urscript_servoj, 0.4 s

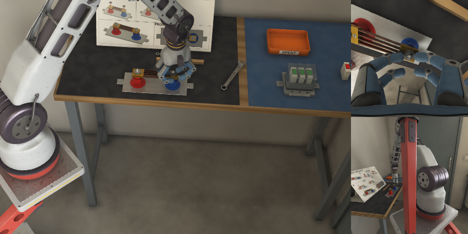R joints 0 36 109 0 34 20, 793 -3 909, 0 0 -100, 94 -34 0, 19, tips 19 -18 130, 18 17 130, -18 17 130, -18 -17 130. Torso joints 452. Base. Camera 66 -836 2095, 41 46 -78, 77 -63 3
servoj([0.0053, 0.6369, 1.9045, 0.0021, 0.5973, 0.3415])
rq_move(217)
set_thumb([0.019, -0.018, 0.130])
set_index([0.018, 0.017, 0.130])
set_middle([-0.018, 0.017, 0.130])
set_ring([-0.018, -0.017, 0.130])
set_torso([0.452])
set_base([0.000, 0.000, 0.0000])

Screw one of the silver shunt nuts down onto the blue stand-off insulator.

servoj([0.0005, 0.6623, 1.8493, -0.0022, 0.6313, -0.5530])
set_ring([-0.018, -0.016, 0.130])
set_base([0.000, 0.000, 0.0001])
